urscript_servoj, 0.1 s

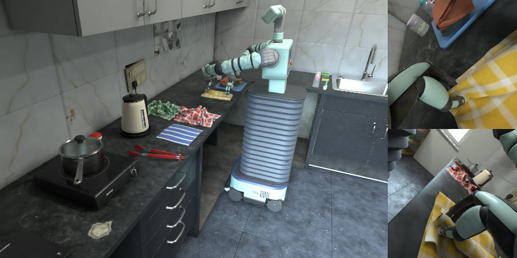R joints 61 55 -91 114 78 -15 -9, 344 -43 846, 0 27 -96, 15 95 27, 16, tips 13 25 104, 18 53 105, 3 53 105. L joints 75 17 -79 60 104 -55 -15, 518 -59 845, 1 13 -99, -17 98 13, 14, tips 13 -26 104, 18 -53 105, 4 -52 105. Torso joints 289. Base. Camera -186 2037 1597, 33 -83 -45, -93 -38 2
servoj([1.0592, 0.9559, -1.5812, 1.9927, 1.3542, -0.2669, -0.1645]) # right
rq_move(206) # right
set_thumb([0.013, 0.025, 0.104]) # right
set_index([0.018, 0.053, 0.105]) # right
set_middle([0.003, 0.053, 0.105]) # right
servoj([1.3040, 0.3044, -1.3752, 1.0404, 1.8206, -0.9563, -0.2659]) # left
rq_move(210) # left
set_thumb([0.013, -0.026, 0.104]) # left
set_index([0.018, -0.053, 0.105]) # left
set_middle([0.004, -0.052, 0.105]) # left
set_torso([0.289])
set_base([0.000, 0.000, 0.0000])

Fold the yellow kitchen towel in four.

servoj([1.0600, 0.9590, -1.5629, 2.0056, 1.3165, -0.3363, -0.0864]) # right
rq_move(175) # right
set_thumb([0.013, 0.020, 0.104]) # right
set_index([0.018, 0.058, 0.105]) # right
set_middle([0.003, 0.058, 0.105]) # right
servoj([1.2981, 0.2947, -1.3632, 1.0255, 1.8307, -0.9532, -0.2845]) # left
rq_move(179) # left
set_thumb([0.013, -0.021, 0.104]) # left
set_index([0.018, -0.057, 0.105]) # left
set_middle([0.004, -0.057, 0.105]) # left
